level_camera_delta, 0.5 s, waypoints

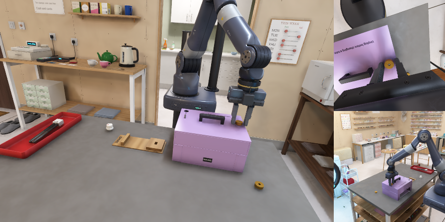R 277 280 603, -1 100 0, 98 1 -18, 32. Base. Camera 1290, 2 39 92, 100 -6 0

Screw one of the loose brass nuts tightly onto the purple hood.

R500500500500494500486 B500500500
